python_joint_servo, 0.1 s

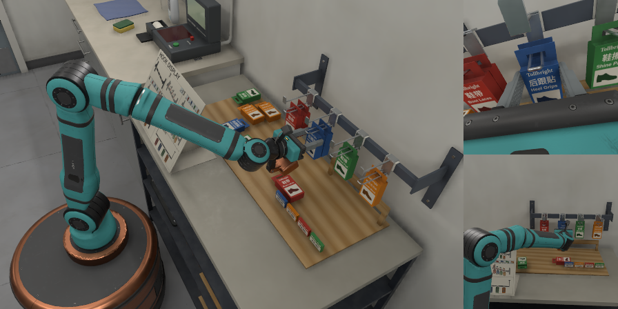R joints 54 6 106 110 42 61, 645 -570 226, 96 -26 -7, -26 -97 0, 56. Base. Camera -208 -1056 1031, 51 51 -69, 72 -69 3
arm.servo_j([0.947, 0.097, 1.858, 1.925, 0.736, 1.056])
arm.gripper.move(0.056)
base.move(0.000, 0.000, 0.000)

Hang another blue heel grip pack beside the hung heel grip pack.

arm.servo_j([0.946, 0.098, 1.859, 1.925, 0.735, 1.057])
arm.gripper.move(0.069)
